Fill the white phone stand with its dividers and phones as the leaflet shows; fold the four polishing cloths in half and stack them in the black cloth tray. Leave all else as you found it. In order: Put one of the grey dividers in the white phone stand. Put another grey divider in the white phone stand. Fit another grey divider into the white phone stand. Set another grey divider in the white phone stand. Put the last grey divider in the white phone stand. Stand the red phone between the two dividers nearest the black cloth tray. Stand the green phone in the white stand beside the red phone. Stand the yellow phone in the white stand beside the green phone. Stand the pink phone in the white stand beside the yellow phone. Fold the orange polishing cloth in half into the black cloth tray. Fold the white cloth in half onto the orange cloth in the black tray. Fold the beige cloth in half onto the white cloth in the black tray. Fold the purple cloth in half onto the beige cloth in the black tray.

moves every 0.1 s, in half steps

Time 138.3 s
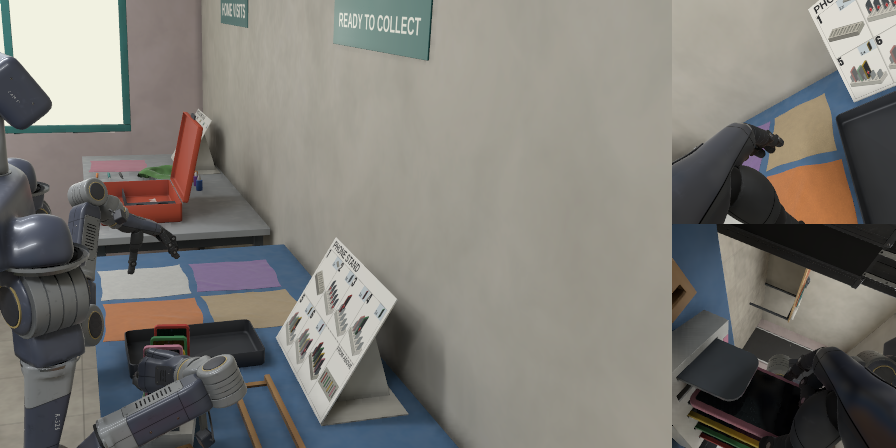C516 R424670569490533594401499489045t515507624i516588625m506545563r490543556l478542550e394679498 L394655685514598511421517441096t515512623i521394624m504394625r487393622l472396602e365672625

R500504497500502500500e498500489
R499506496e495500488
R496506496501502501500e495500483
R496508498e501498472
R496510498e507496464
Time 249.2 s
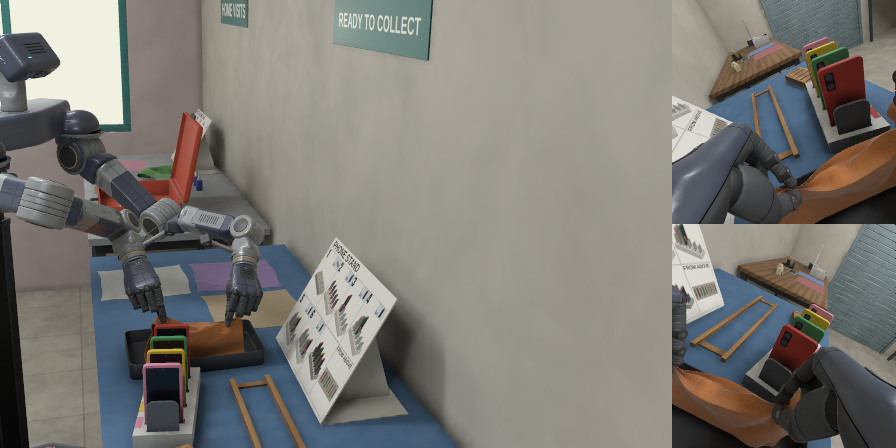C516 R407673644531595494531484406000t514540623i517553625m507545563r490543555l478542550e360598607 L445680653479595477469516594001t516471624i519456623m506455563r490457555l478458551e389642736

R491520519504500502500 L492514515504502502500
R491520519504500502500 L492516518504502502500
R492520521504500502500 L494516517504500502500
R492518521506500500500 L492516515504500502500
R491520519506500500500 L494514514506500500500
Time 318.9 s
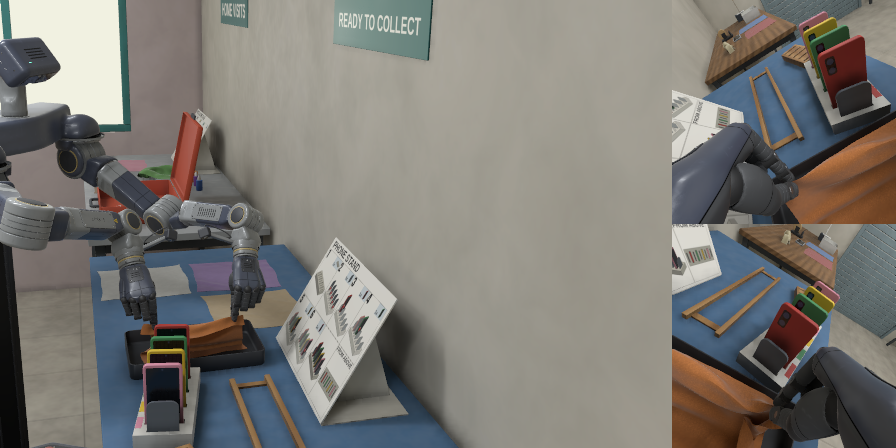C516 R402676642517598503531498405000t516538625i517551626m506545563r490543556l478542551e353607600 L447676657485599492469502595000t516462625i517449626m506455563r490457556l478458551e391640735

R499474496493500498500 L500470497493500498500
R500466497493500498500 L500464497493500498500
R502460496493500498500 L502458496493500498500
R502456496492500497500e501470501 L500456494493500498500
R500454494492502497500e503466506 L500456494492500497500
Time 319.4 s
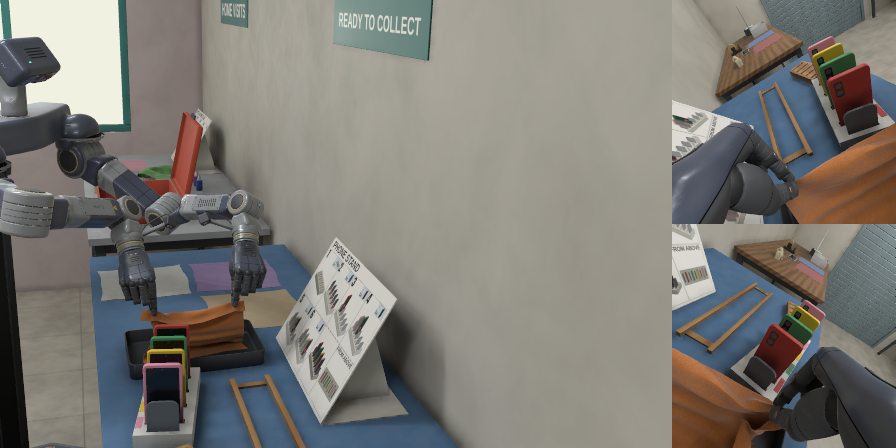C516 R403666640519598496531490405000t516538625i517551626m506545563r490543556l478542551e353601600 L448666655486598486469509595000t516462625i517449626m506455563r490457556l478458551e392638735

R503452494492500497500e500468503 L500454494492500497500
R503454494493500498500e497458503 L502452493493500498500
R502454493493500498500e495444507 L502452490493500498500
R500454492494500497500e492452510 L500456492493500498500
R500454492494500497500 L500454492494500497500
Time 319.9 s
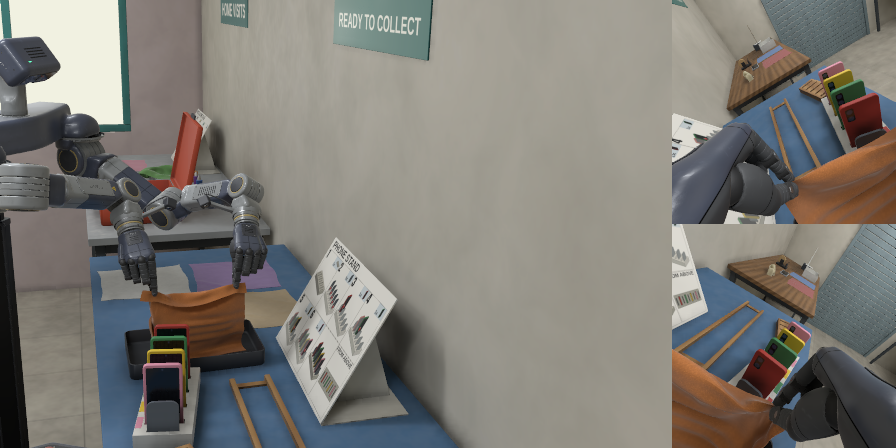C516 R404654638522597490531484406000t516538625i517551626m506545563r490543556l478542551e352589602 L449653653488597479469517594000t516462625i517449626m506455563r490457556l478458551e393634735

R502456490496500498500e489486497 L502454490496500498500
R503458489496500498500e489494494 L503456489496500498500
R502460487e489504491 L502462490496500498500
R502466490497500500500e492508491 L500466492
R502472493497500500500e496506496 L499472493497500500500
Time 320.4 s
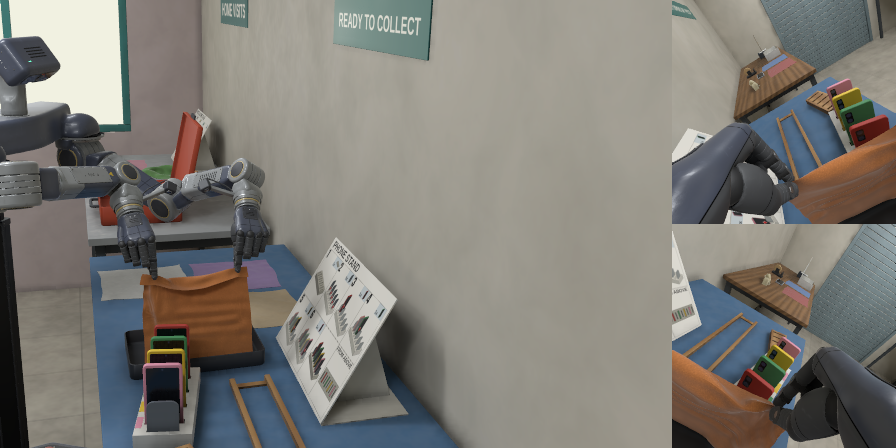C516 R405643634522597487531481407000t516538625i517551626m506545563r490543556l478542551e349588600 L450643650490597476470520593000t516462625i517449626m506455563r490457556l478458551e395628732

R500480497e497506497 L499478496
R499486499499500499500e499512496 L500484497
R499492499 L500490500499500499500
hold
hold
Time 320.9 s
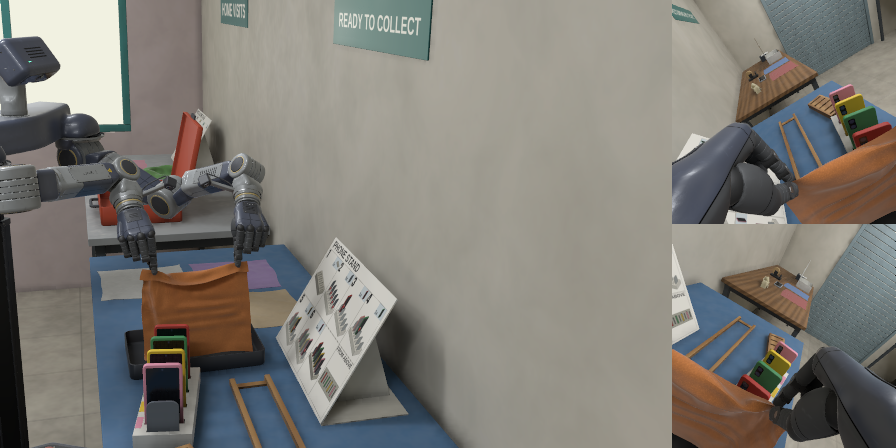C516 R405641634523596487531480407000t516538625i517551626m506545563r490543556l478542551e348590599 L450640649490596475470521593000t516462625i517449626m506455563r490457556l478458551e395625731

hold
hold
hold
hold
hold
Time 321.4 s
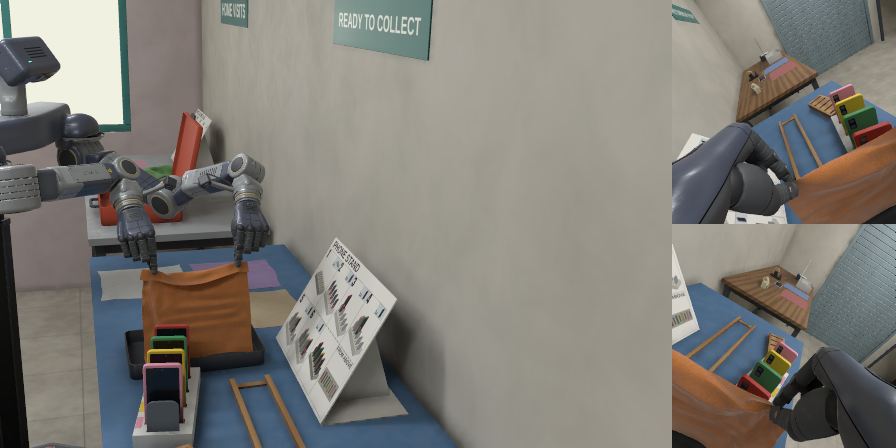C516 R405641634523596487531480407000t516538625i517551626m506545563r490543556l478542551e348589599 L451640649490596475470521593000t516462625i517449626m506455563r490457556l478458551e395626732

hold
hold
hold
hold
hold
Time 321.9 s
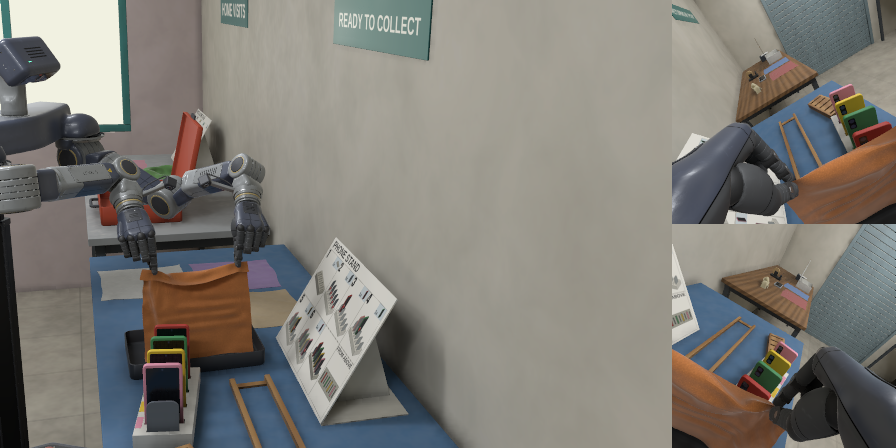C516 R405641634523596487531480407000t516538625i517551626m506545563r490543556l478542551e348589599 L451640649490596475470521593000t516462625i517449626m506455563r490457556l478458551e395626732

hold
hold
hold
hold
hold
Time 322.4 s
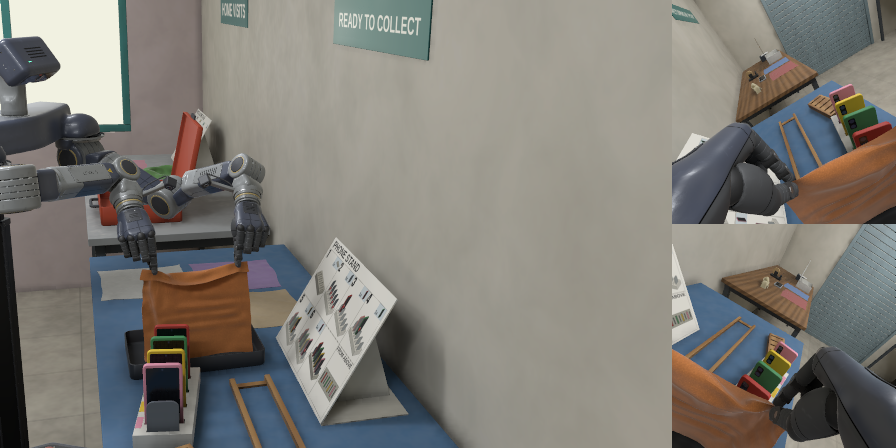C516 R405641634523596487531480407000t516538625i517551626m506545563r490543556l478542551e348589599 L451640649490596475470521593000t516462625i517449626m506455563r490457556l478458551e395626732

hold
hold
hold
hold
hold
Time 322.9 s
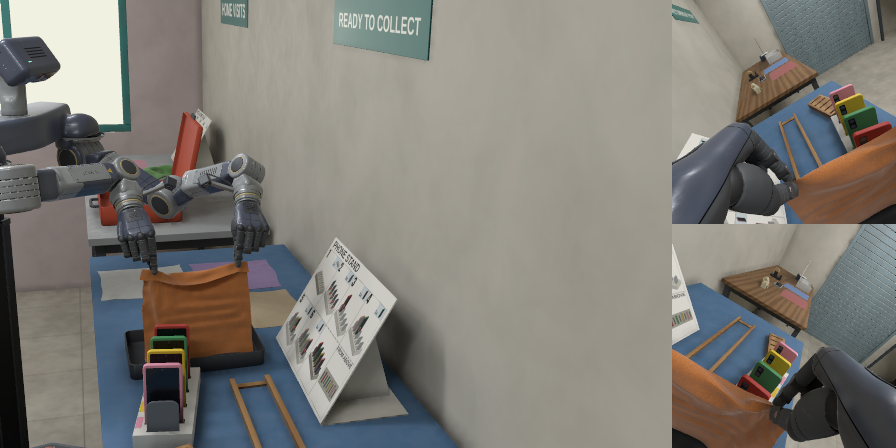C516 R405641634523596487531480407000t516538625i517551626m506545563r490543556l478542551e348589599 L451640649490596475470521593000t516462625i517449626m506455563r490457556l478458551e395626732

hold
hold
hold
hold
R497504506 L496504504
R494510508e504494504 L494512508
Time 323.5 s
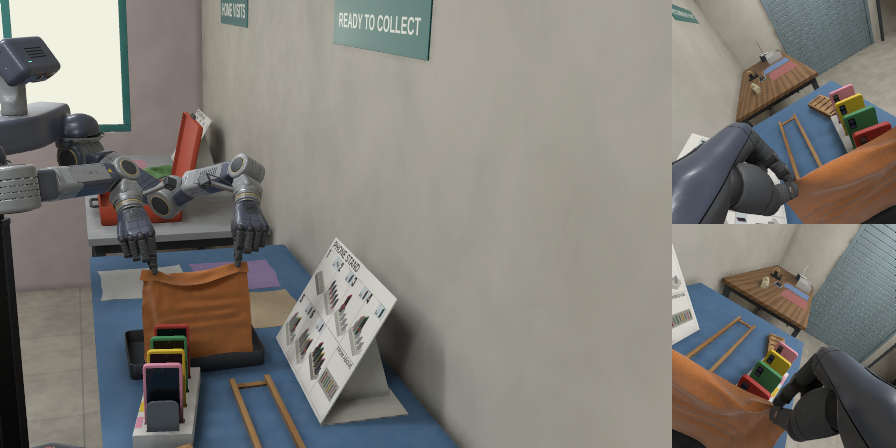C516 R405641634523596487531480407000t516538625i517551626m506545563r490543556l478542551e348590599 L450640649490596475470521593000t516462625i517449626m506455563r490457556l478458551e395626732

R491518514e508492509 L491518514501498501500
R491522517501500501500e509488510 L489520515
R489524518e511486512 L489524518503500500500
R488524519503500500500e512490513 L489524521
R489524521503500500500e514496512 L489524521503500500500
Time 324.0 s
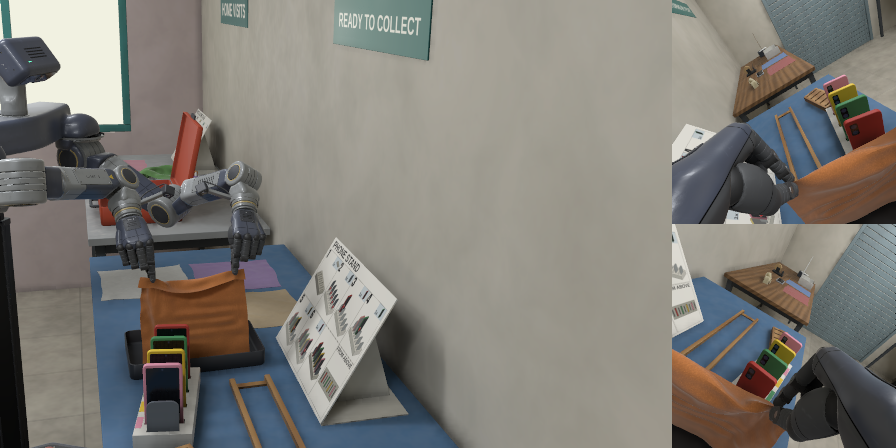C516 R403647638522597488531481407000t516538625i517551626m506545563r490543556l478542551e351587602 L448647653490597477469519593000t516462625i517449626m506455563r490457556l478458551e394633735

R490524522504500502500e515504511 L489526521504500502500
R490524522e518506514 L490524522
R490524522503500500500e518498516 L492522524501502501500
R490524522504500502500e516490521 L492524524504502502500
R490522522e516496518 L490524522
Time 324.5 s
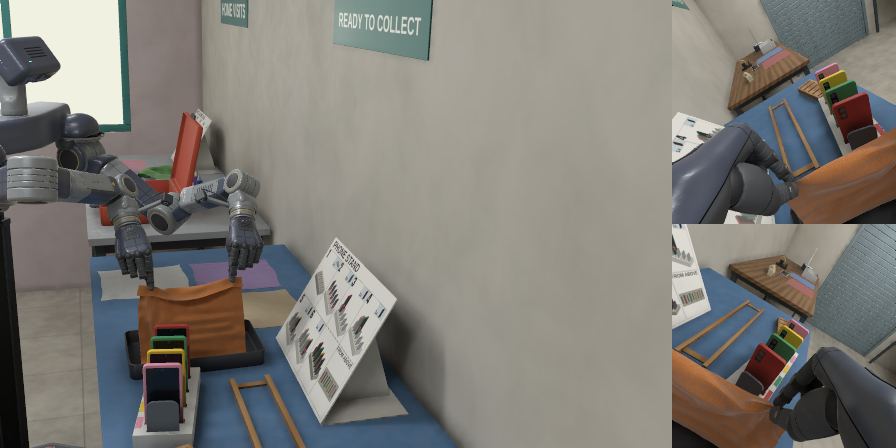C516 R401654644521597491531485406000t516538625i517551626m506545563r490543556l478542551e355586606 L446654659488597480469516594000t516462625i517449626m506455563r490457556l478458551e393640739

R492522524503500500500 L490524522503500500500
R492522524504500502500 L490522522504500502500
R490522522504500502500 L490522522504500502500
R490522522 L492522524
R492524524503500500500 L492522524504500502500
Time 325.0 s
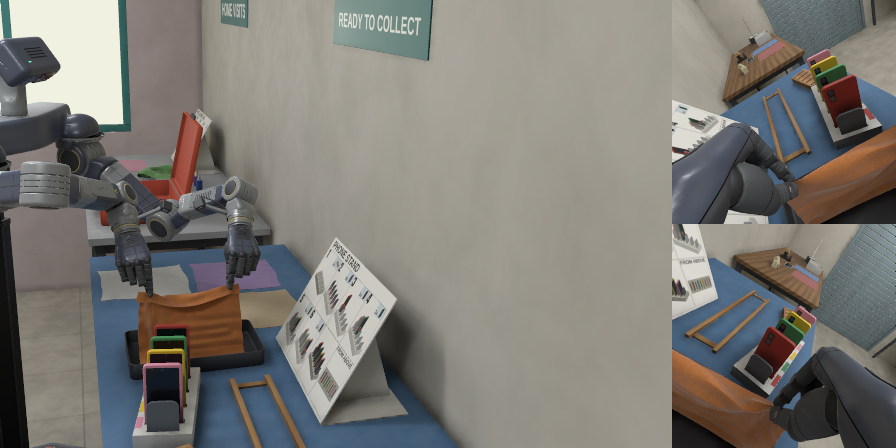C516 R399661650520598494531488406000t516538625i517551626m506545563r490543556l478542551e360590609 L444660665487598483469513594000t516462625i517449626m506455563r490457556l478458551e391646743

R492524524504500502500 L492522524504500502500
R490522522504500502500 L490522522504500502500
R490522522504500502500e514512512 L490524522504500502500
R492522524504500502500 L492522524504500502500
R492524524504500502500 L490522525504500502500
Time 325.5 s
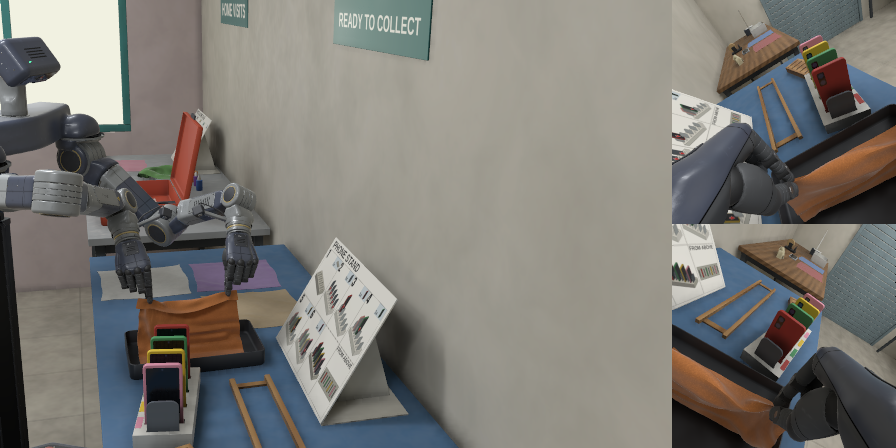C516 R397667656519598497531492405000t516538625i517551626m506545563r490543556l478542551e364595613 L442667671486598487469508595000t516462625i517449626m506455563r490457556l478458551e389650747

R490524522504500502500 L492522524
R490522522506500500500 L490522522503500500500
R492522524 L490524522506500500500
R492522524504500502500 L490524522507500502500
R490522522504500502500 L492522524
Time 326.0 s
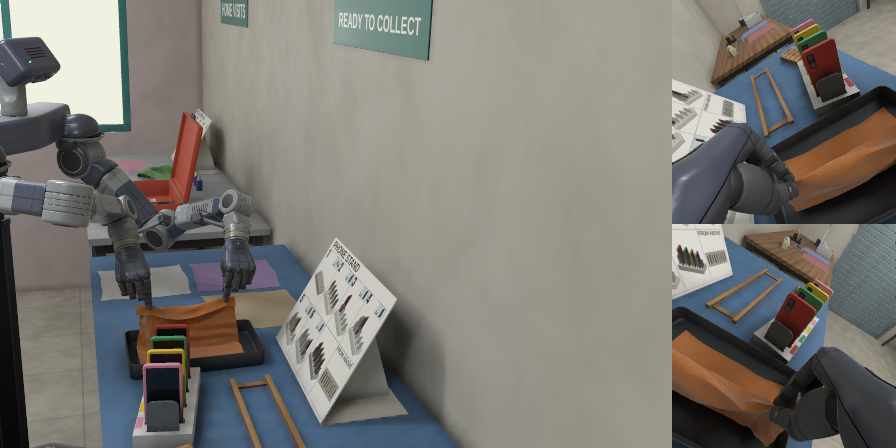C516 R395674663518598501531496405000t516538625i517551626m506545563r490543556l478542551e368601617 L440673677485598491469504595000t516462625i517449626m506455563r490457556l478458551e386655751

R490522522504500502500e511516515 L490522522504500502500
R490522522504500502500e511512515 L490522522504500502500
R492520521504500502500 L492518521504500502500
R494516517 L494514517
R494510511503500500500 L494510511
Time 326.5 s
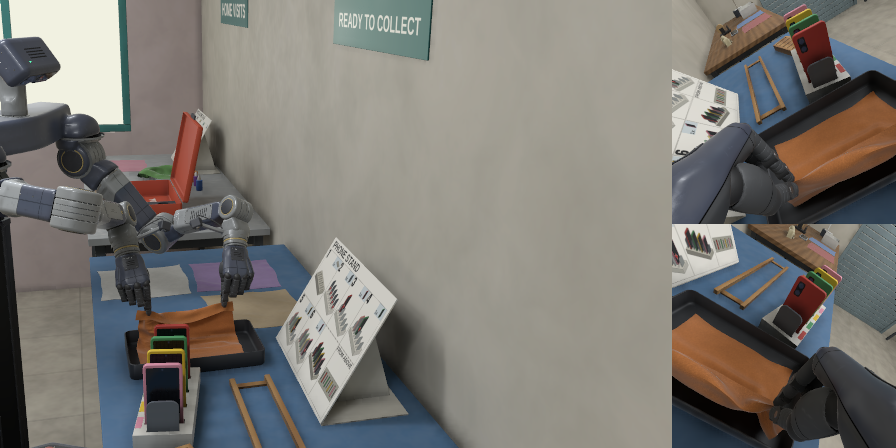C516 R393680668516599505531499405000t516538625i517551626m506545563r490543556l478542551e371606620 L438679683484598494469501595000t516462625i517449626m506455563r490457556l478458551e384658754

R495504507 L497506506
hold
hold
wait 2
R500500494497500500500 L499498496
R502500487496500498500 L501498489496500498500
